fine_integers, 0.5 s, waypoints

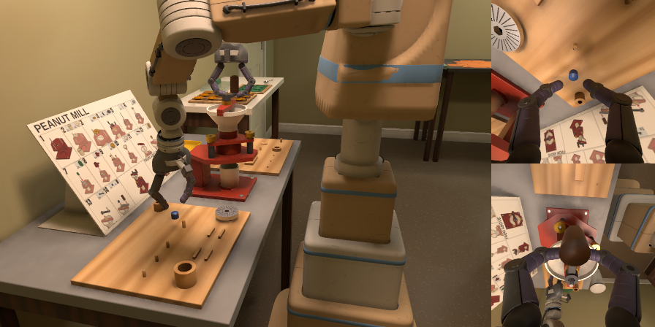R 360 -37 261, 0 7 -100, -100 0 0, 27, tips 0 -22 130, 0 22 131. L 438 226 61, 10 -12 -99, 62 79 -3, 31, tips 0 24 146, 0 -24 147. Base. Camera 65 969 478, 23 -90 -37, -97 -24 -2
35987,-3662,26115,-21875,21895,795,2746,0,-2225,12983,0,2181,13084,43829,22610,6109,9795,28404,-1202,3134,0,2409,14596,0,-2385,14656,0,0,0

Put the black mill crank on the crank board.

35984,-3643,26113,-21877,21895,793,1346,0,-1586,12982,0,1324,13087,43826,22632,6098,9792,28407,-1206,3134,0,2455,14595,0,-2434,14640,0,-5,-4
